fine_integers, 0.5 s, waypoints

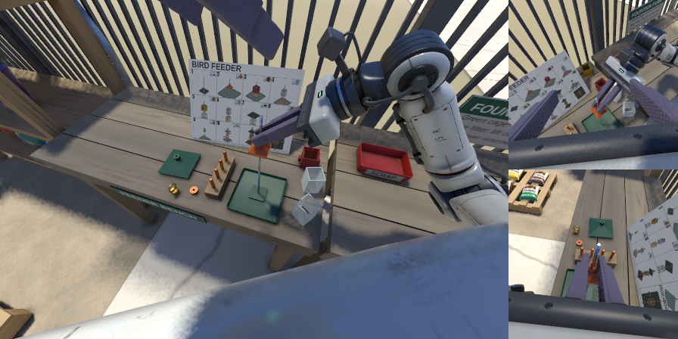R 423 -89 269, 37 65 -67, 87 -49 0, 15. L 387 -34 482, 40 -68 -61, -87 -50 0, 128. Base. Head -12 54. Camera 142 -15 542, 58 -12 -81, -21 -98 0
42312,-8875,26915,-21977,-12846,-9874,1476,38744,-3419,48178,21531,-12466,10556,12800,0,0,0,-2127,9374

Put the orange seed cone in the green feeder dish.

42311,-8900,12631,-22002,-12844,-9870,0,38734,-3421,48187,21537,-12464,10562,12800,-1,0,3,-2128,9374
